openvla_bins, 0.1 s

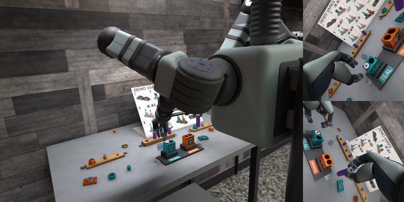R 220 61 909, 7 97 24, -80 -9 60, 11, tips 13 27 105, 21 50 105, 6 51 105, -8 36 47. L 46 150 816, 7 97 25, 36 21 -91, 27, tips 13 -20 104, 20 -59 105, 6 -60 105, -8 -35 51. Base. Camera 451, -7 -97 -24

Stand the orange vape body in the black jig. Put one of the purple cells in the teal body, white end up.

122 128 123 129 140 131 0 128 128 128 128 128 128 128 128 128 128 128 128 119 129 123 130 144 132 88 128 128 128 128 128 128 128 128 128 128 128 129 128 128 128
